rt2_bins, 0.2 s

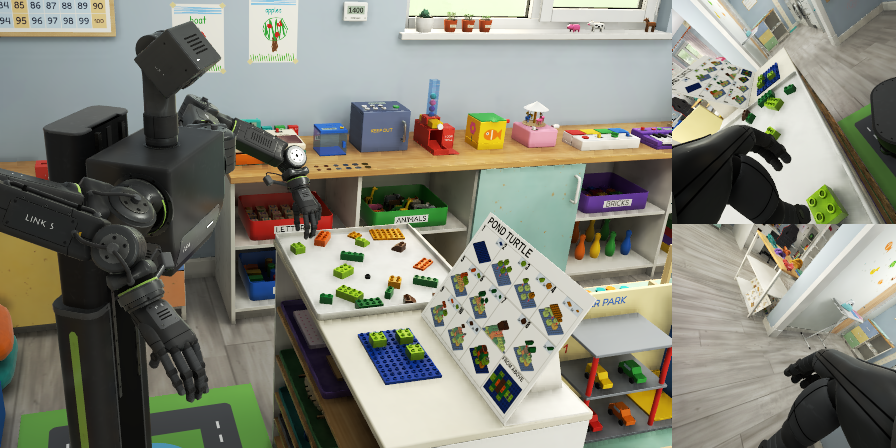R 276 -441 273, 0 0 -100, 92 -39 0, 81, tips 13 -10 103, 18 89 104, 3 90 105, -11 90 102, -24 88 86. L 196 537 75, 1 -1 -100, -71 70 -1, 45, tips 13 -10 105, 20 -68 105, 5 -68 105, -8 -34 55, -18 -33 50. Base. Camera 675 -1260 910, -19 90 -40, 97 23 5

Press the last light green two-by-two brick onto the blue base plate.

0 128 128 128 128 128 128 0 128 128 128 128 128 128 128 128 128 128 128 128 128 128 128 125 132 128 128 128 128 111 128 128 128 128 128 128 128 128 128 128 128 128 128 128 128 128 128 128
